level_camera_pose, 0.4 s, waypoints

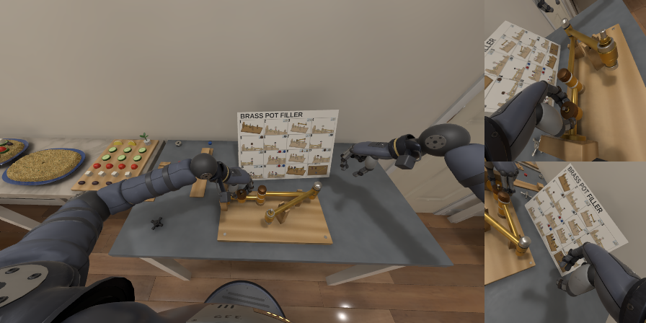R 375 428 356, 0 100 0, -58 0 81, 22, tips 15 29 124, 23 66 126, 7 65 125, -10 40 66, -22 39 60. L -5 532 328, 0 100 1, -89 0 -45, 30, tips 18 -25 124, 23 -72 125, 6 -68 125, -10 -42 56, -22 -41 51. Base. Camera 610, 0 74 68, 100 0 0
R594607339500600500442500581022t500500500i500500500m500500500r500500500l500500500 L499633332500600501411500455030t500500500i500500500m500500500r500500500l500500500 B500500500

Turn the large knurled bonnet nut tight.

R594607339500600500442500581023 L499633331500600500401500483016t495474492i499516496m500511496r500499500l501501501
